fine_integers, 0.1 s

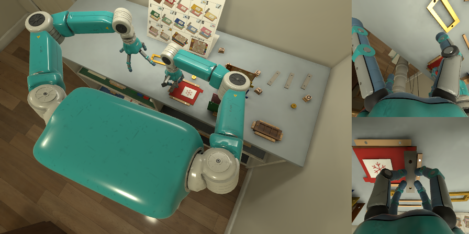R 421 25 56, -1 -1 -100, 77 64 -1, 25, tips 0 -18 122, 21 0 123, 0 21 123, -20 0 123. L 426 216 162, 0 0 -100, 100 -9 0, 124, tips 0 69 123, 96 0 109, 0 -69 123, -95 0 110. Base. Camera -6 -209 845, 30 18 -94, 38 -92 -6
42110,2467,5637,-13390,-28343,203,2548,0,-1834,12243,2053,0,12263,0,2054,12286,-2044,0,12308,42609,21589,16248,23204,21138,-34,12443,0,6892,12292,9605,0,10874,0,-6892,12314,-9512,0,10959,0,0,0

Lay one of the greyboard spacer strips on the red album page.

42200,2481,5349,-13400,-28342,201,1064,0,-1034,11856,754,0,11663,0,755,11683,-643,0,11615,42601,21583,16253,23204,21138,-33,12445,0,6912,12296,9631,0,10886,0,-6884,12320,-9717,0,10827,-1,-1,0
